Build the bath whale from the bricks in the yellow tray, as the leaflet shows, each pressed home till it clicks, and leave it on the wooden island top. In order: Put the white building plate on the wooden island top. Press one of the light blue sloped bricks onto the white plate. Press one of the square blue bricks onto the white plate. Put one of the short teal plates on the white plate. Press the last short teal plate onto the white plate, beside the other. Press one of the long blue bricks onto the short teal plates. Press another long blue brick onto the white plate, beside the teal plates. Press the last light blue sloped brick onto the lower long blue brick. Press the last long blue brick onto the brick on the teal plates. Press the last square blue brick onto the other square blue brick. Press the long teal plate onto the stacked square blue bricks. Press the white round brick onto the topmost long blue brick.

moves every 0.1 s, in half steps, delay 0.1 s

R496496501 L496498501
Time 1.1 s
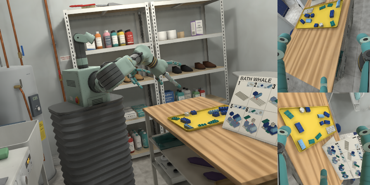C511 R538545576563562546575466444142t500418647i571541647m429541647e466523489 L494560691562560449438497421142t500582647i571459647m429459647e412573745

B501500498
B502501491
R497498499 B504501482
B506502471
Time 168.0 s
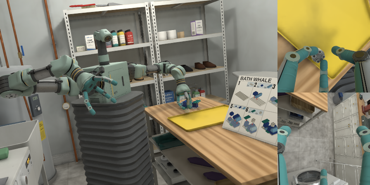C511 R460545493569562464482466408142t500418647i571541647m429541647e351522518 L562603636508590458517457411031t500528647i520489648m482490647e542546729

L519458607500460500500
L521472625500452500500
L523484635500448500500
L524490637500448500500
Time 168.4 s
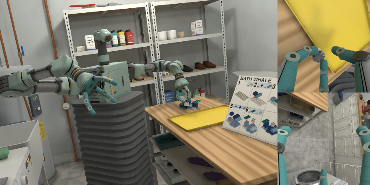C511 R460545493569562464482466408142t500418647i571541647m429541647e351522518 L566595652517590461536457417031t500528647i520489648m482490647e529541742

L524494637500448500500
L525494634500448500500
L524492630502450499500e413484547
L522494620502454499500e423488539
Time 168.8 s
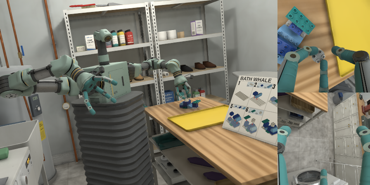C511 R460545493569562463482466408142t500418647i571541647m429541647e351522518 L570594671526590466555457429031t500528647i520489648m482490647e517538750

L516502595502464499500e442496527
L508512564500474500500
L504514533
L501510514
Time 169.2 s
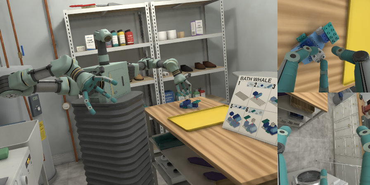C511 R460545493569562463482466408142t500418647i571541647m429541647e351522518 L573594688533590473570457443031t500528647i520489648m482490647e506536755

hold
hold
hold
L497506499
L497512497502500499500
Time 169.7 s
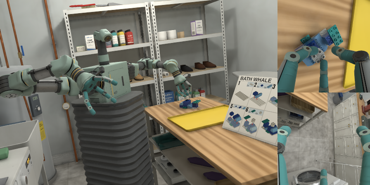C511 R460545493569562463482466408142t500418647i571541647m429541647e351522518 L573596690533590473571457444031t500528647i520489648m482490647e505536756

L496516495
L499516496
hold
L498506501
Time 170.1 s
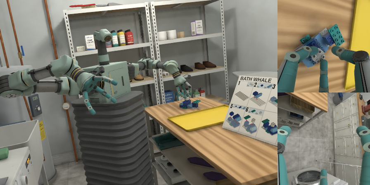C511 R460545493569562463482466408142t500418647i571541647m429541647e351522518 L573598689534591474571458444031t500528647i520489648m482490647e506537756

hold
hold
L498508501
L500514500
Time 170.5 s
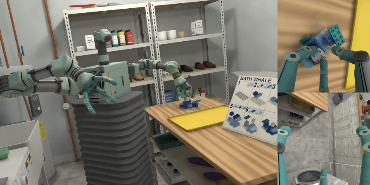C511 R460545493569562463482466408142t500418647i571541647m429541647e351522518 L573598689534591474571458444031t500528647i520489648m482490647e506537756

L500520500
L499522498
L499520498498500501500i494500499m503498500
L501520497i490498498m504496500
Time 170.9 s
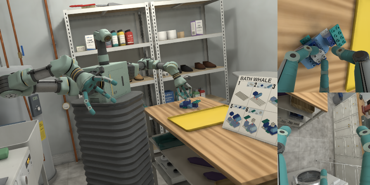C511 R460545493569562463482466408142t500418647i571541647m429541647e351522518 L573600689534590474571457444030t500528647i520492647m482493646e506537755

L501520497i487496498m505493501
L501516497i485495499m507491501
L499510498i486494499m508491501
L499506498i486495499m509491501
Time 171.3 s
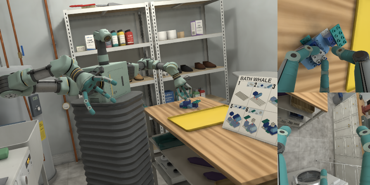C511 R460545493569562463482466408142t500418647i571541647m429541647e351522518 L573600689534590474571457444030t500528647i519493647m481492647e506537755

L497502499
L497498499
L496498500
hold
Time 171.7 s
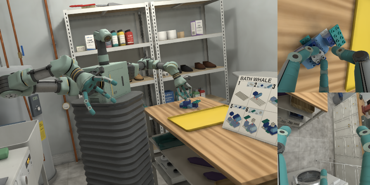C511 R460545493569562463482466408142t500418647i571541647m429541647e351522518 L574599689534590474571457444030t500528647i518491649m482490649e506537755

Li501499498m501501498
Li504499498m498502498
Li506498499m497502498
Li503499498m499503497
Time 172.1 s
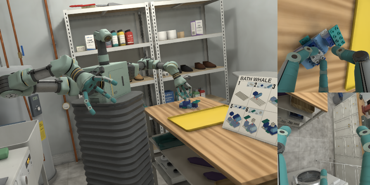C511 R460545493569562463482466408142t500418647i571541647m429541647e351522518 L573599689534590474571457444031t500528647i519489648m481489648e506536756

Li505497499m495497499
Li503498499m496496500
Li502498500
hold
